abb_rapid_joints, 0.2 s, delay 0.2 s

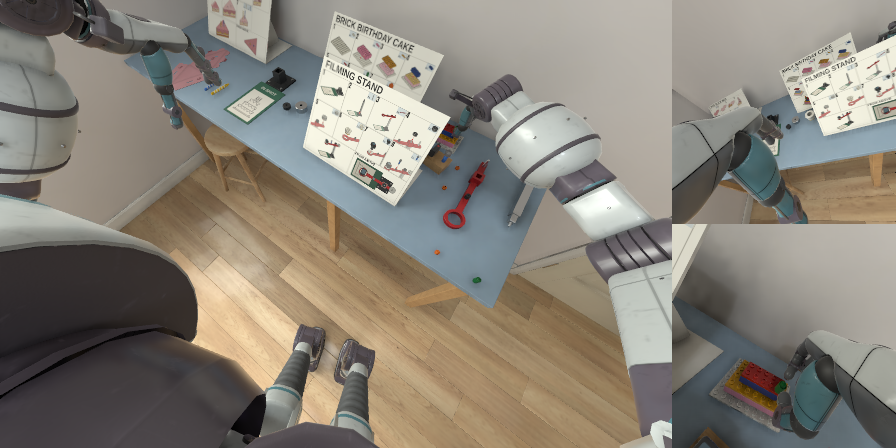R joints 77 33 -64 75 29 -62 63, 916 -204 76, 7 6 -100, 96 -28 5, 11, tips 24 36 134, 26 81 135, 9 54 93. L joints 16 57 30 136 62 -96 24, 494 449 346, 0 0 -100, -100 0 0, 119, tips 21 14 152, 30 -130 154, 6 -130 154. Torso joints 495. Base. Camera 163 19 679, 39 13 -91, 31 -95 0
T_ROB_R: MoveAbsJ [76.7,32.7,-63.8,75.4,29.1,-62.4,62.7], vmax, fine, tool0;
T_ROB_R: g_MoveTo 11.1;
T_ROB_R: Set_thumb [23.9,35.8,133.7];
T_ROB_R: Set_index [26.1,80.7,135.5];
T_ROB_R: Set_middle [8.6,54.0,92.9];
T_ROB_L: MoveAbsJ [16.3,56.8,30.0,135.6,61.5,-96.3,24.2], vmax, fine, tool0;
T_ROB_L: g_MoveTo 119.0;
T_ROB_L: Set_thumb [21.4,13.5,151.9];
T_ROB_L: Set_index [29.9,-129.6,153.6];
T_ROB_L: Set_middle [5.8,-130.1,154.5];
Set_torso [495.4];
Set_base [0.0,0.0,0.0];

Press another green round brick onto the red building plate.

T_ROB_R: MoveAbsJ [73.1,42.5,-64.0,90.4,31.7,-62.8,61.2], vmax, fine, tool0;
T_ROB_R: g_MoveTo 11.5;
T_ROB_R: Set_thumb [24.0,35.2,133.5];
T_ROB_R: Set_index [26.1,80.6,135.5];
T_ROB_R: Set_middle [8.6,54.2,92.3];
T_ROB_L: MoveAbsJ [16.2,56.7,29.9,135.6,61.4,-96.3,24.1], vmax, fine, tool0;
Set_base [0.0,0.1,0.0];
